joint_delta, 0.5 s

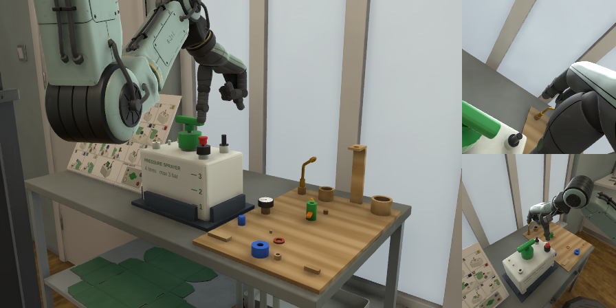R joints -80 1 121 -18 -82 24, 209 483 255, 5 10 -99, 60 79 11, 82, tips 20 -13 148, 21 125 149, 8 52 92, -13 49 80. Torso joints 813. Base. Camera 301 -458 385, -7 97 -24, 100 7 -1

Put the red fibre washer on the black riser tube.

R517481523485481522488t500510501i499490501m500499498r500500500 B500500500
